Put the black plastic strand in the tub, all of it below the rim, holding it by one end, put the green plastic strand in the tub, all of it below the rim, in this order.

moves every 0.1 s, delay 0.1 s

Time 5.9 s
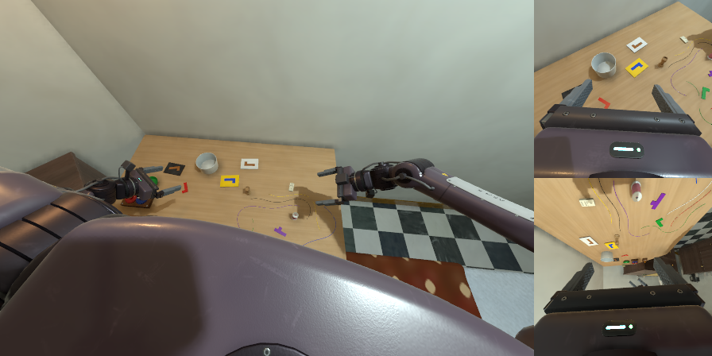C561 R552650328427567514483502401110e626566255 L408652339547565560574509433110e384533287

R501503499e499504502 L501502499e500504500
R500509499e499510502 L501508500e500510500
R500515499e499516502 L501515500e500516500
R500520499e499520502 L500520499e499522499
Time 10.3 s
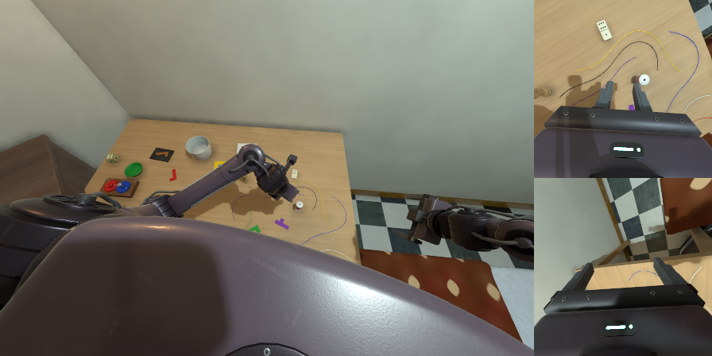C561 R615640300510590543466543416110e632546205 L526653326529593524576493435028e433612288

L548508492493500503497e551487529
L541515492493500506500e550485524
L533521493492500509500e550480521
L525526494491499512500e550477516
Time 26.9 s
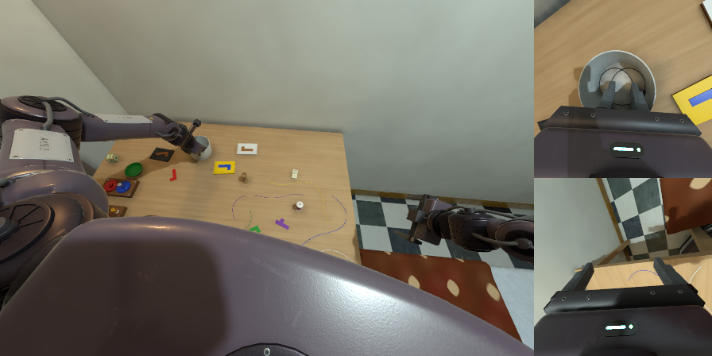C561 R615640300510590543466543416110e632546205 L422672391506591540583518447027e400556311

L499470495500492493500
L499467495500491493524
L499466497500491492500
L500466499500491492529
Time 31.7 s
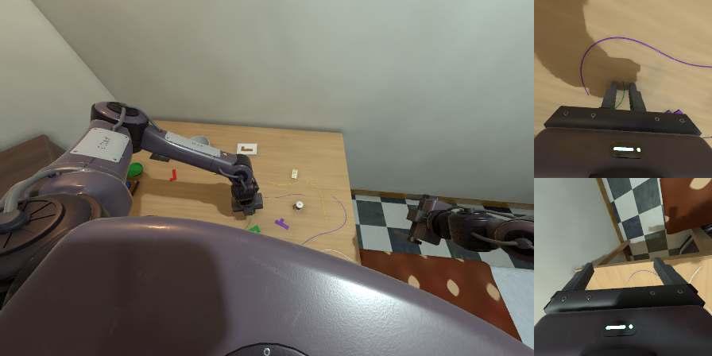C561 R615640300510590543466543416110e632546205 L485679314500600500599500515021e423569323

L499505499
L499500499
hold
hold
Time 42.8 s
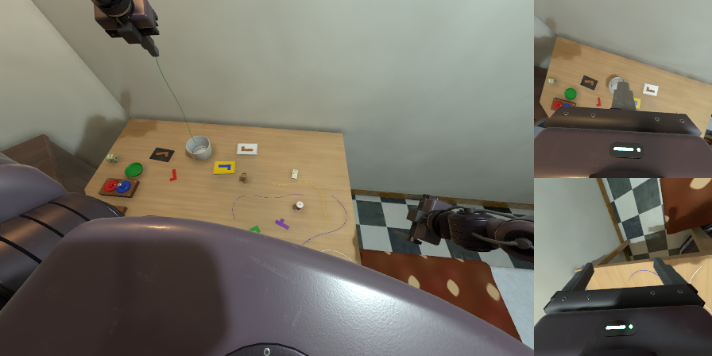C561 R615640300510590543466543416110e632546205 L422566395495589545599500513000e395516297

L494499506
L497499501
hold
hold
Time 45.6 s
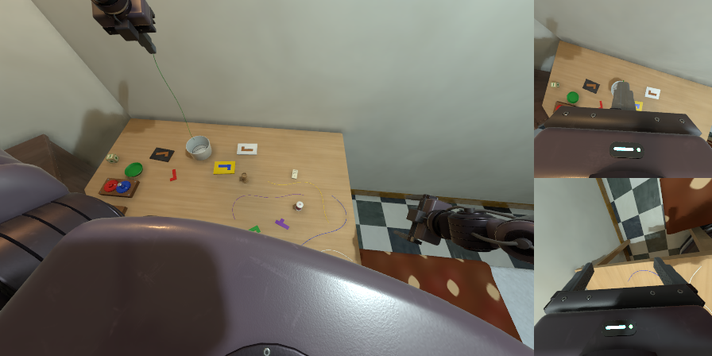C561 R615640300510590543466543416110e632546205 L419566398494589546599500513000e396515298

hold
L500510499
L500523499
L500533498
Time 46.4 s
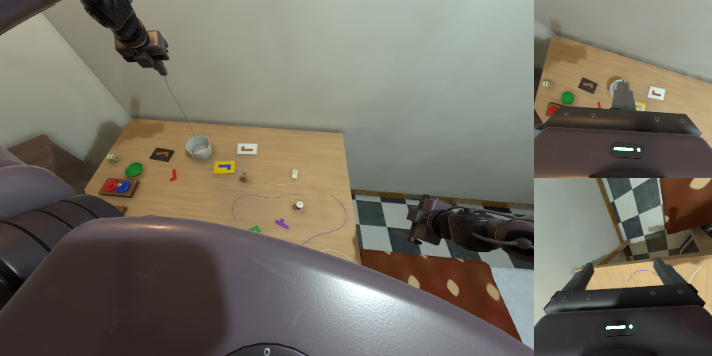C561 R615639300510590543466543416110e632546205 L419587398494589545599500513000e393527301

L513539506500498500500e507516515
L513537491e499516504
L508534473500499499500
L494531466500499499500
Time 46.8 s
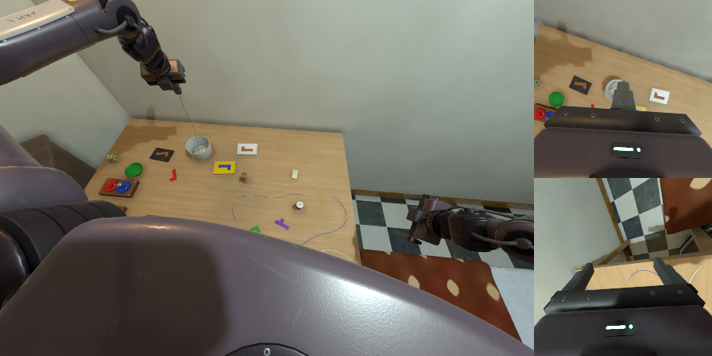C561 R615640300510590542466543416110e632546204 L424604397493590544599501515000e391535301

L481531468500499500500
L472534477499499500500
L467534487499499499500
L466535499499499499500
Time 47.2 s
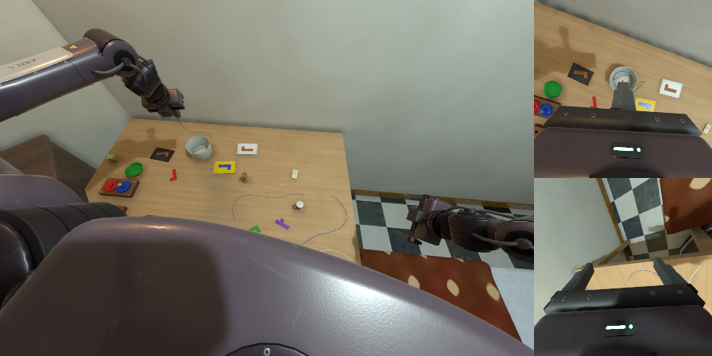C561 R615639300510590543466543416110e632546206 L415619386492590543598500517000e385543292

L468535509499498500500
L479535519e510503521
L493536526500499500500e518505532
L508538526500499500500e525506537
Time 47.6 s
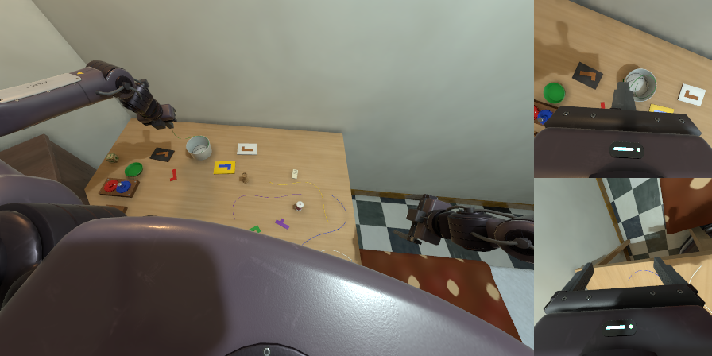C561 R615639300510590543466543416110e632546205 L404635391492591541598500519000e389544299

L520537522500498500500
L527537514
L529538506500499500500
L524538499500498500500
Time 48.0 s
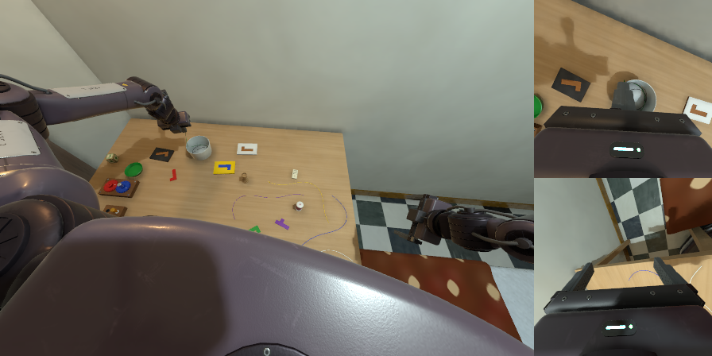C561 R615639300510590543466543416110e632546205 L412653399491591540598500522000e400549312

L518537494
L513533492500499499500
L509529493
L507523494500499500500
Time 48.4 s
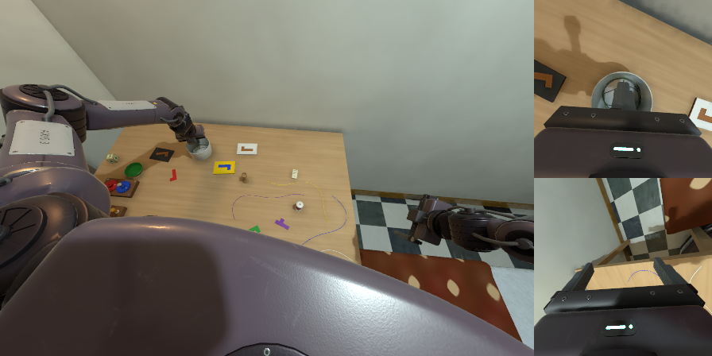C561 R615639300510590543466543416110e632546205 L419667398490591540597500524000e405555316

L505518494
L503509496
hold
L500499499
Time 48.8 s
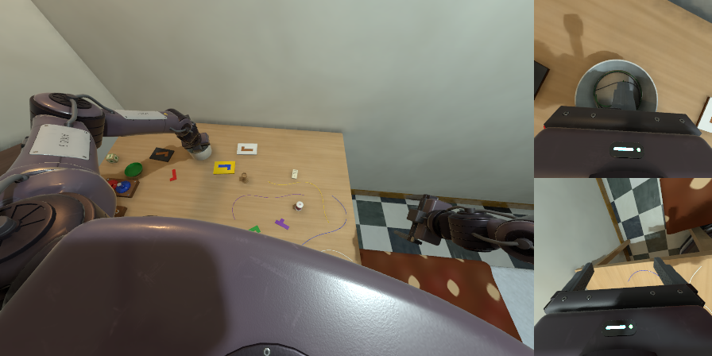C561 R615639300510590543466543416110e632546205 L421676396490591540597500525000e408560317

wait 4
L500499500
hold
hold
hold
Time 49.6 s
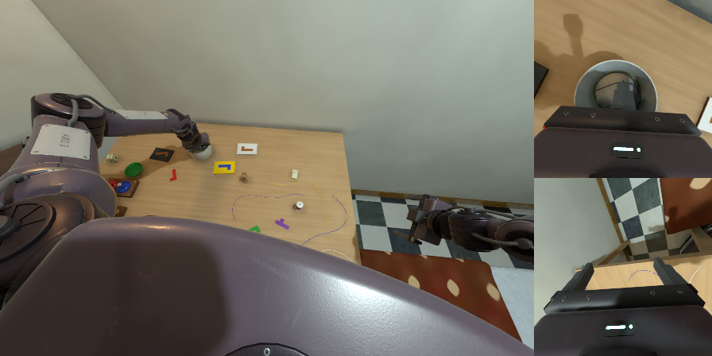C561 R615639300510590543466543416110e632546205 L421676396490591540597500524000e408560317

L500498499500494497524
L501498498501487494532e501500500
L501498498502485493500
L501498499502485494534
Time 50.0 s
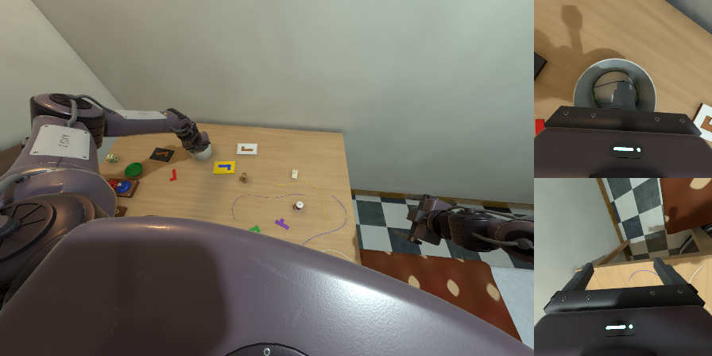C561 R615639300510590543466543416110e632546205 L421675396490591539593494536000e408560317

L501499498501484494500
L501497497501486494524
L500487496501491498500
L500477495500496502506
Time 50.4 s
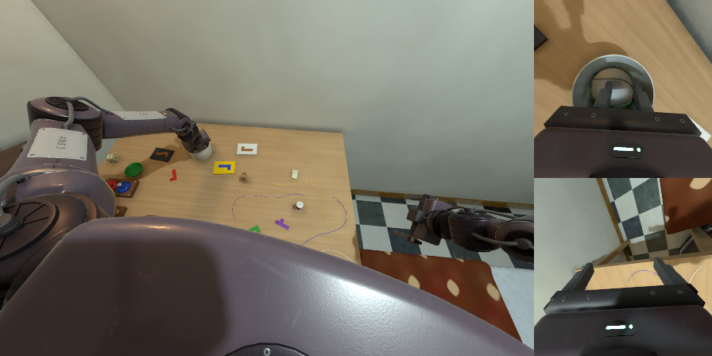C561 R615640300510590543466543416110e632546205 L422673395489591539582486556038e406560315

L501471495500498504500
L500469495499498505514
L500469495499498505500
L500469496499498505514
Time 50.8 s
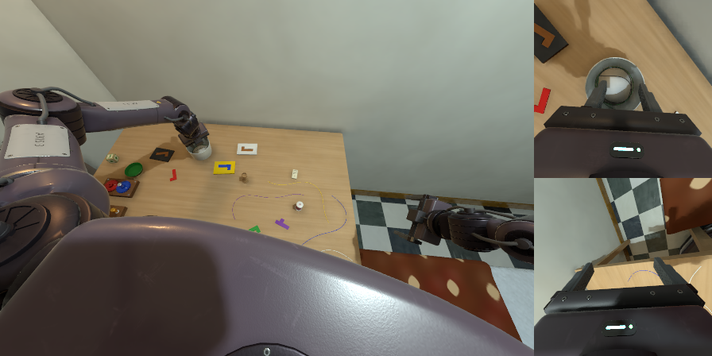C561 R615640300510590543466543416110e632546205 L422660394482591538581492559058e403554314

L499469496499498505500e500485502
L500469496499498504511e501486502
L500471497499498504500
L500475497499499504500
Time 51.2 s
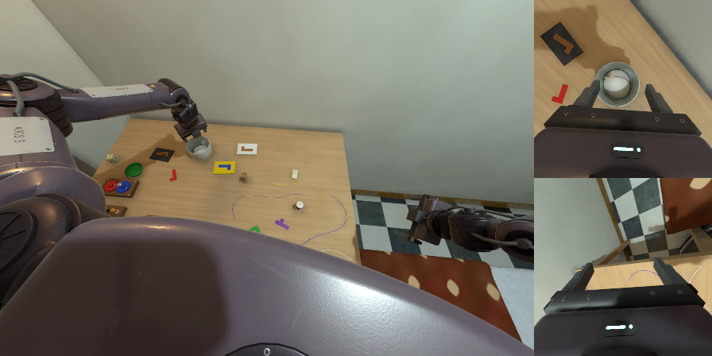C561 R615640300510590543466543416110e632546205 L422647392474590536579498561082e401548313

L500485498
L499495499
hold
hold
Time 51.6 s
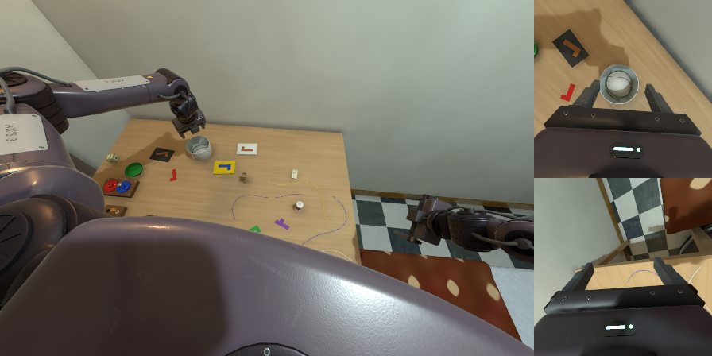C561 R615640300510590543466543416110e632546205 L422643392473589536579500561082e401547313

hold
hold
L500499498
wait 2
L501503496496499497460
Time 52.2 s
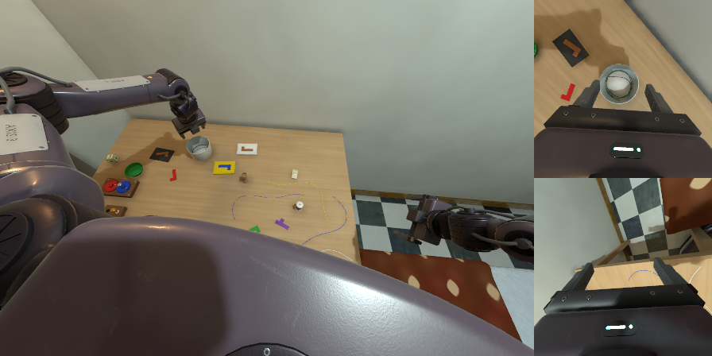C561 R615640300510590543466543416110e632546205 L422643392473589535579500561082e401547313

L502507494492499494460
L502510492490499492460
L503510491489499491500
L503510491488499491500
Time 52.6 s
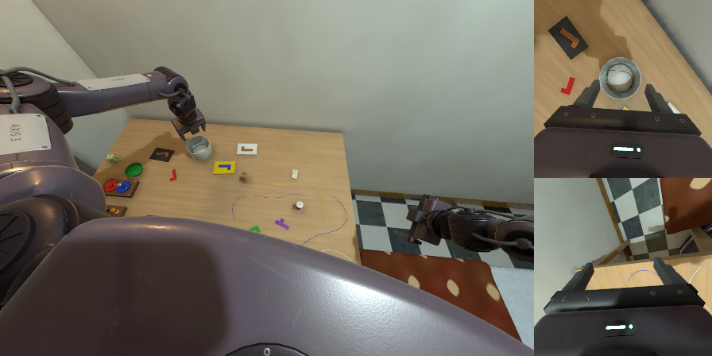C561 R615640300510590543466543416110e632546205 L423646390480594526578500562082e402548314

L503510490487499490460
L504509491488499490460
L503509491488499490460
L504508491489500491460
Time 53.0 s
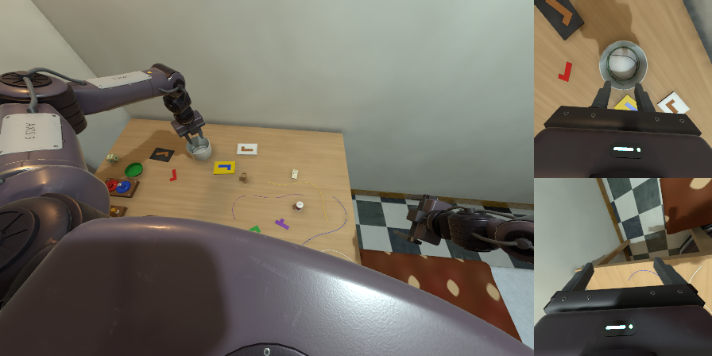C561 R615640300510590543466543416110e632546205 L425651386496600505577500564042e408551318

L503506492492500493460
L501503495495499496500
L500500498
L500499499500500500500
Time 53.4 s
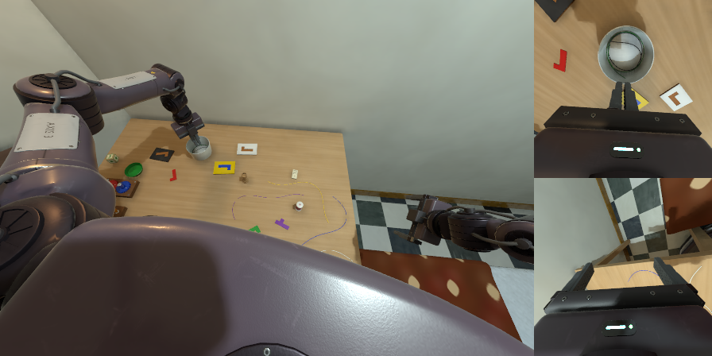C561 R615640300510590543466543416110e632546205 L425654384505600494576500564000e412553320

hold
hold
hold
L499496501504501503540
L498492504508501506540
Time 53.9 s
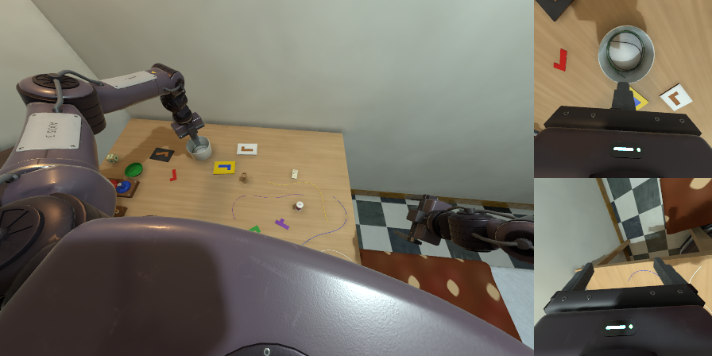C561 R615640300510590543466543416110e632546205 L425654384505600495577500564000e412553321

L496488505510501508540
L496486506512501510540
L496486507513501510540
L496486507513501510540
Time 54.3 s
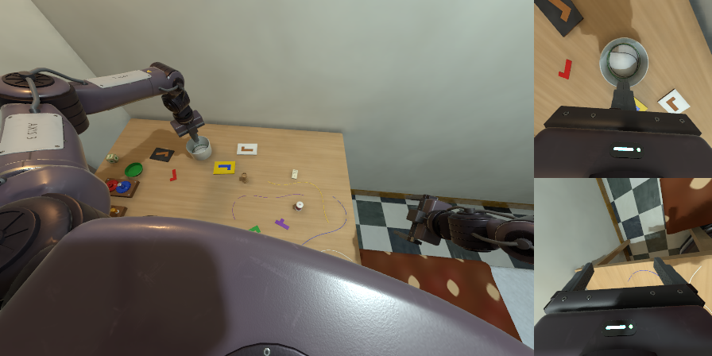C561 R615640300510590543466543416110e632546205 L424649387491599512578500563013e404549316

L496486507512501510540
L497485507512501509540
L497487506511500508539
L497489504509500507500
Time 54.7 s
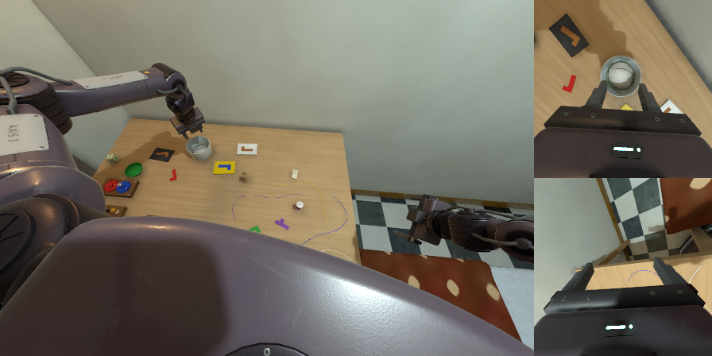C561 R615640300510590543466543416110e632546205 L422643390477593529579500562071e401548313

L499494502505501504500
L500498500
hold
hold
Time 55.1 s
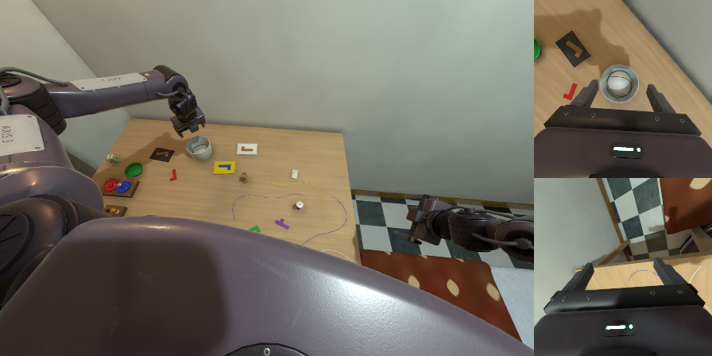C561 R615640300510590543466543416110e632546205 L422641392472589535579500561088e400547312

hold
hold
hold
hold
